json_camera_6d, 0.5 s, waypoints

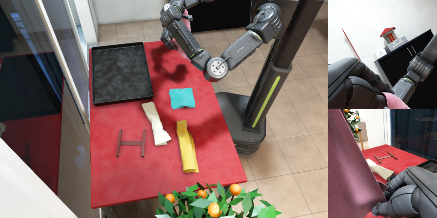R 54 -344 1472, 52 81 28, -65 59 -48, 0, tips 12 34 106, 20 43 106, 5 44 107, -8 34 48, -18 34 43. L 98 -486 1292, 30 -1 95, -5 100 3, 0, tips 11 -35 105, 21 -41 105, 3 -40 106, -8 -36 47, -18 -35 43. Base. Camera 1161, 1 -59 -81
{"right": {"position": [0.054, -0.344, 1.472], "rotation": [0.555, -0.061, -0.830, -0.653, 0.586, -0.480], "gripper": 0.000, "thumb": [0.012, 0.034, 0.106], "index": [0.020, 0.043, 0.106], "middle": [0.005, 0.044, 0.107], "ring": [-0.008, 0.034, 0.048], "little": [-0.018, 0.034, 0.043]}, "left": {"position": [0.098, -0.486, 1.292], "rotation": [0.952, 0.052, -0.300, -0.046, 0.999, 0.030], "gripper": 0.000, "thumb": [0.011, -0.035, 0.105], "index": [0.021, -0.041, 0.105], "middle": [0.003, -0.040, 0.106], "ring": [-0.008, -0.036, 0.047], "little": [-0.018, -0.035, 0.043]}, "base": [0.000, 0.000, 0.000]}

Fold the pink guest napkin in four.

{"right": {"position": [0.048, -0.360, 1.475], "rotation": [0.570, -0.008, -0.821, -0.687, 0.543, -0.482], "gripper": 0.000, "thumb": [0.014, 0.051, 0.100], "index": [0.018, 0.037, 0.103], "middle": [0.005, 0.036, 0.103], "ring": [-0.008, 0.035, 0.047], "little": [-0.018, 0.035, 0.042]}, "left": {"position": [0.092, -0.477, 1.291], "rotation": [0.965, -0.041, -0.261, 0.051, 0.998, 0.032], "gripper": 0.000, "thumb": [0.013, -0.048, 0.100], "index": [0.018, -0.036, 0.104], "middle": [0.004, -0.033, 0.103], "ring": [-0.008, -0.036, 0.047], "little": [-0.018, -0.034, 0.043]}, "base": [0.000, 0.000, 0.000]}
